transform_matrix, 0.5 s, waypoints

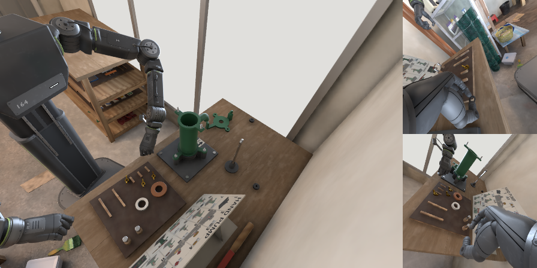R 442 -281 204, 0 0 -100, 64 77 0, 10, tips 14 23 91, 14 55 92, 6 37 62, -8 34 56, -18 33 50. L 419 131 48, -1 0 -100, -9 100 0, 5, tips 14 -26 90, 15 -49 91, 5 -38 54, -8 -35 48, -18 -35 44. Base. Camera 828 -253 839, -22 60 -77, 90 43 7
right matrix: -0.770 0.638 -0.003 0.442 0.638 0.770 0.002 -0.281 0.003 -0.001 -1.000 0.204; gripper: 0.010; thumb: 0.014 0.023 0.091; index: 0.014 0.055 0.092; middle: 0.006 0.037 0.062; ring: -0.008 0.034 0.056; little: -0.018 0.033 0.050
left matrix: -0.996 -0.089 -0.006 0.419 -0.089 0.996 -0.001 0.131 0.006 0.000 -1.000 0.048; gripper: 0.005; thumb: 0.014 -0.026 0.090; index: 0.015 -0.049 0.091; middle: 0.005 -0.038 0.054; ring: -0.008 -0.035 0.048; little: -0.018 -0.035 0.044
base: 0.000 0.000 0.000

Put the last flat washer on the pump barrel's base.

right matrix: -0.770 0.638 -0.002 0.442 0.638 0.770 0.002 -0.281 0.003 0.000 -1.000 0.205; thumb: 0.014 0.024 0.091
left matrix: -0.764 -0.645 -0.006 0.433 -0.645 0.764 -0.002 0.224 0.006 0.003 -1.000 0.077; gripper: 0.000; thumb: 0.015 -0.030 0.089; index: 0.016 -0.046 0.090; ring: -0.009 -0.035 0.048; little: -0.018 -0.034 0.044
